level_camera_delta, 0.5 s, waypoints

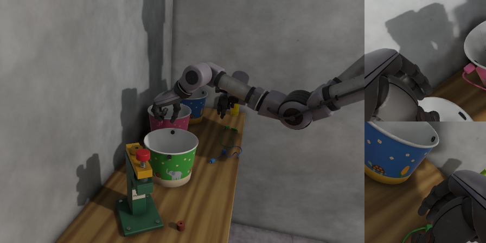R 206 526 1269, -10 99 2, -6 -2 100, 26, tips 15 26 124, 22 68 125, 5 67 125, -11 40 66, -27 38 59. L -38 428 971, -1 99 14, 93 6 -35, 26, tips 15 -26 124, 22 -67 125, 5 -67 125, -11 -40 66, -27 -38 60. Base. Camera 627, 2 41 91, 100 -4 0

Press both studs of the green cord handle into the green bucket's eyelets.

R575544526498565498501t501500500i500500500m500500500r500500499l500500500 L500500500500500500501t500500500i500500500m500499500r500500500l500500499 B500500500
